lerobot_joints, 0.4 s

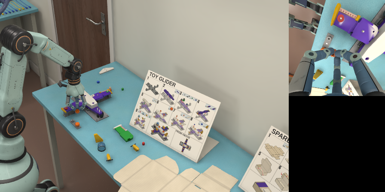R joints -10 1 126 -5 43 16, 329 50 82, -1 -3 -100, 100 -6 -1, 7, tips 0 -16 145, 2 1 144, -14 9 145. Torso joints 157. Base. Camera -409 -1443 1300, 51 64 -57, 79 -62 0
{"j1.pos": -9.6, "j2.pos": 0.5, "j3.pos": 126.0, "j4.pos": -4.8, "j5.pos": 43.5, "j6.pos": 16.2, "grip.pos": 5, "thumb_x.pos": 0.0, "thumb_y.pos": -15.6, "thumb_z.pos": 145.4, "index_x.pos": 2.4, "index_y.pos": 1.3, "index_z.pos": 144.1, "middle_x.pos": -14.1, "middle_y.pos": 9.1, "middle_z.pos": 145.2, "t1.pos": 157.3, "forward.pos": 0.0, "left.pos": 0.0, "turn_left.pos": 0.0}

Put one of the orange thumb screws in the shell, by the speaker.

{"j1.pos": -12.0, "j2.pos": -0.6, "j3.pos": 126.8, "j4.pos": 12.3, "j5.pos": 37.8, "j6.pos": -8.9, "grip.pos": 0, "thumb_x.pos": 0.0, "thumb_y.pos": -13.2, "thumb_z.pos": 143.9, "index_x.pos": 1.2, "index_y.pos": 0.7, "index_z.pos": 142.6, "middle_x.pos": -11.6, "middle_y.pos": 6.6, "middle_z.pos": 143.5, "t1.pos": 157.3, "forward.pos": 0.1, "left.pos": 0.0, "turn_left.pos": 0.0}
